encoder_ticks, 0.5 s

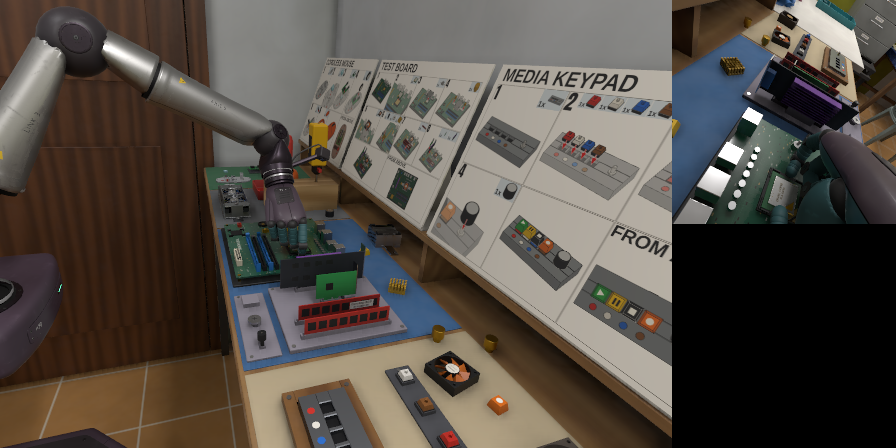R joints -24 37 -14 81 -29 70 121, 599 20 11, 14 2 -99, -8 -100 -3, 19, tips 17 24 106, 17 70 108, 6 45 63, -10 42 56, -22 42 51. Torso joints 506. Base. Camera 404 -673 372, 34 86 -38, 94 -34 6
1776,2469,1885,2966,1715,2842,3428,19,17,24,106,17,70,108,6,45,63,-10,42,56,-22,42,51,506,0,0,2048

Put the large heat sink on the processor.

1776,2437,1882,2936,1719,2893,3393,20,17,23,106,17,70,108,6,44,71,-10,41,62,-22,40,56,506,0,0,2048
